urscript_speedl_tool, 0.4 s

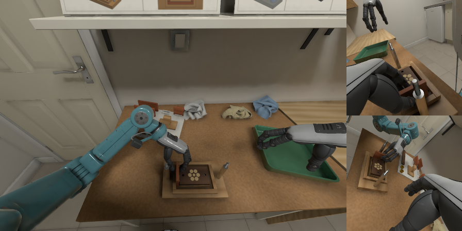R 316 307 162, 0 100 0, -81 0 58, 96, tips 15 -12 123, 21 106 124, 4 106 125. L 15 421 175, 4 90 -42, -100 5 1, 18, tips 15 -30 125, 20 -63 126, 3 -63 126. Base. Head 11 43. Camera 499, 0 68 73, 100 0 0

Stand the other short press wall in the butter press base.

speedl(in_tool([0.000, 0.000, 0.000, 0.00, 0.00, 0.00]), a=5) # right
rq_move(0) # right
set_thumb([0.000, 0.000, 0.000]) # right
set_index([0.000, 0.000, 0.000]) # right
set_middle([0.000, 0.000, 0.000]) # right
speedl(in_tool([-0.001, -0.001, -0.029, 0.00, 0.00, 0.00]), a=5) # left
rq_move(204) # left
set_thumb([0.000, 0.000, 0.000]) # left
set_index([0.002, 0.001, 0.000]) # left
set_middle([0.003, 0.001, 0.000]) # left
set_base([0.000, 0.000, 0.000])
set_head([0.00, 0.00])
